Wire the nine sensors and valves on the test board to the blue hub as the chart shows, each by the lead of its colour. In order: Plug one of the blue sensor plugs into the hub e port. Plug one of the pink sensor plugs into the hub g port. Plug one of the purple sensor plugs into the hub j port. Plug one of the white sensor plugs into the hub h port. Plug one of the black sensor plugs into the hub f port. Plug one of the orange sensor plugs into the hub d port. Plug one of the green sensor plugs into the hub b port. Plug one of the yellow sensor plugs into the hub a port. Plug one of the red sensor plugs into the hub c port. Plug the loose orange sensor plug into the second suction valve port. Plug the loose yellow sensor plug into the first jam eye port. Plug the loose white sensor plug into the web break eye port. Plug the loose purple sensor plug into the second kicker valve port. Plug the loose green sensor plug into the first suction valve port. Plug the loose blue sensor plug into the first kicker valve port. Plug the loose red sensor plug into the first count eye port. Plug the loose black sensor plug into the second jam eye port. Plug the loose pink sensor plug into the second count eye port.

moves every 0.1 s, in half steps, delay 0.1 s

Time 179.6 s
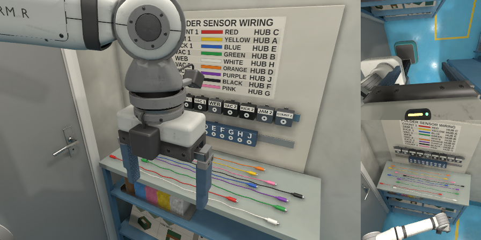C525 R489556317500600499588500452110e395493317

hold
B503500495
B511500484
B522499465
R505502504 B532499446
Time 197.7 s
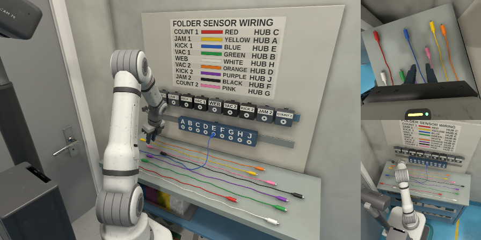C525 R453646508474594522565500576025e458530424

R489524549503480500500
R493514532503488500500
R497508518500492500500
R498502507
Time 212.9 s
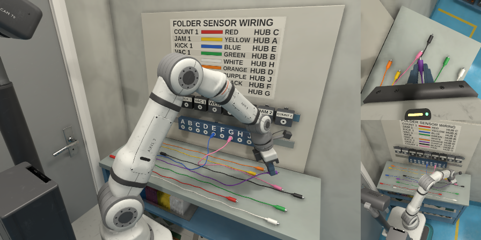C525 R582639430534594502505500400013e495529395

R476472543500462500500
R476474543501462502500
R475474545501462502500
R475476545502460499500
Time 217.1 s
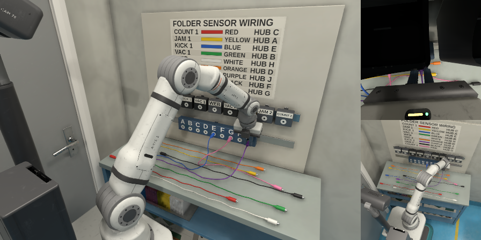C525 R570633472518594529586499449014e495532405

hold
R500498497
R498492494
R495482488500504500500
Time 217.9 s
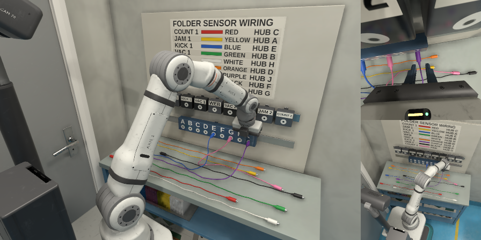C525 R567627465520594527581500441024e490528401

R472488427498538501500
R472494424498538501500
R472500424500538500500
R472504424500538500500
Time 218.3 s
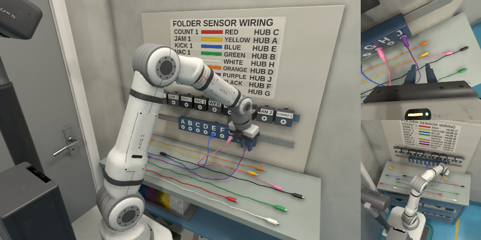C525 R561624449526594520562500421024e481522393

R472508424500538500500
R474512423500538500500
R475512421498538501500
R478514422498538501500
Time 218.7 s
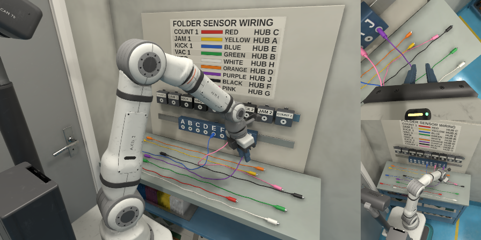C525 R556626433531594513538500408024e473518386

R481516422500540500500
R484520422500540500500
R492524423500538500500
R503530426498538501500
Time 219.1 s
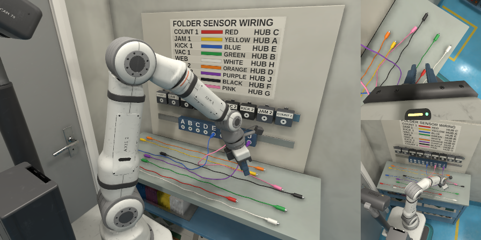C525 R552630417534594504511501401024e468517381

R518536435498538501500
R530542443499538498500
R540546448499538498500
R545548454500538500500
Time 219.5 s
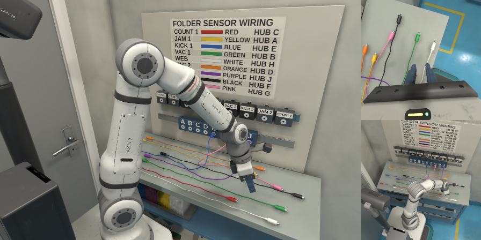C525 R557638404533594495484500401024e473518381

R546546458500538500500
R543546458499536498500
R536540459499532498500
R530532464500528500500
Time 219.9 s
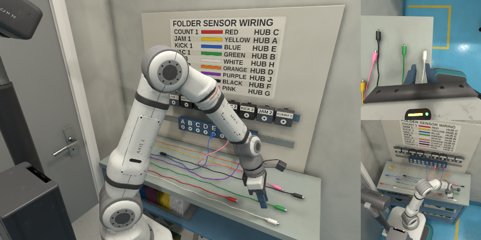C525 R565646396531594487461500408024e486522384

R521520475500520500500
R511512485499510498500
R503506495499504498500
hold
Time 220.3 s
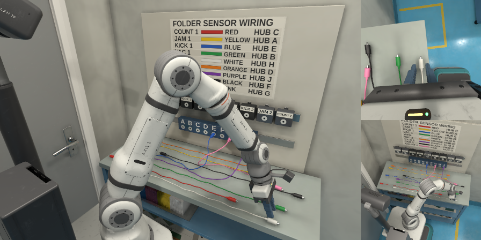C525 R569652391529594482448500415024e494526384

hold
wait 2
R500506500
R500516500
R500530500
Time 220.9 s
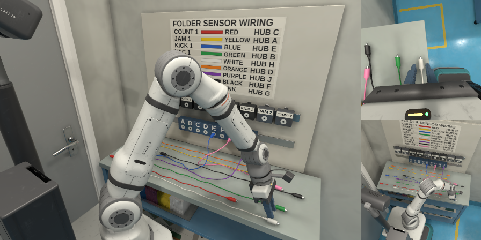C525 R569652391529594482448500415024e494526384

R502538499
R502532499
R500522500
R500510500
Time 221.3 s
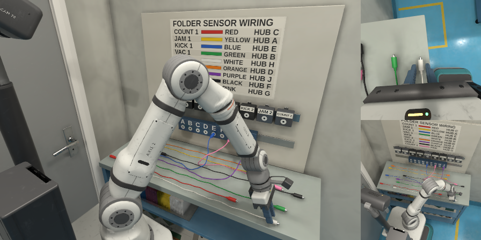C525 R570659391529594482448500415024e499529385

hold
R500500500
R500500500500498500476
hold
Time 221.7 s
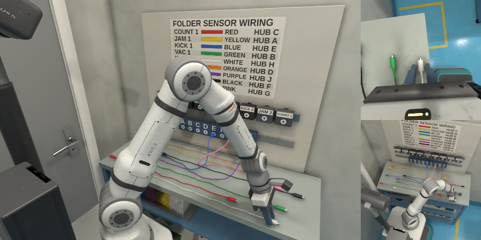C525 R570660391529594482448500415024e500529386

hold
hold
hold
hold
R500490500
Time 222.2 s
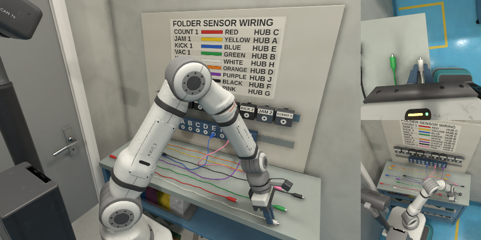C525 R570660391529594482448500414014e500529386

R498476501500496500500
R498454504500488500500
R499440508500478500500
R496436519500470500500
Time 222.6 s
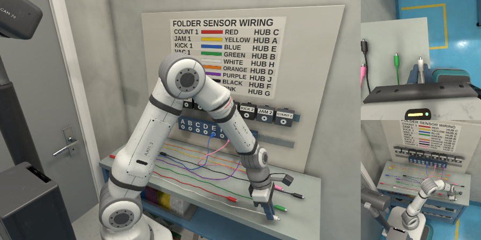C525 R570654391530594484453500412014e496527385

R490442535501464502500
R485454554501460502500
R483466567500460500500
R481474574500460500500
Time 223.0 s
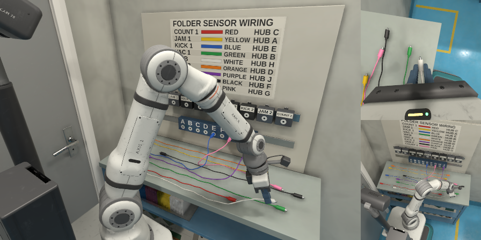C525 R567643399533594493478500402014e486522383

R479476578500460500500
R478476579500460500500
R478476579500462500500
R479476578501462502500
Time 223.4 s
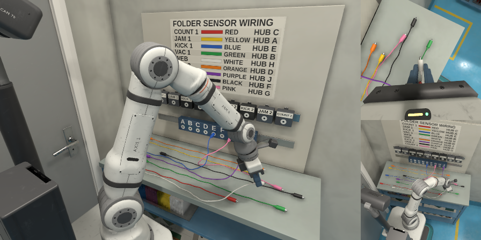C525 R563638415534594502506500400014e480520385

R478478576501460502500
R478478576501460502500
R476476577502460499500
R476474577502460499500
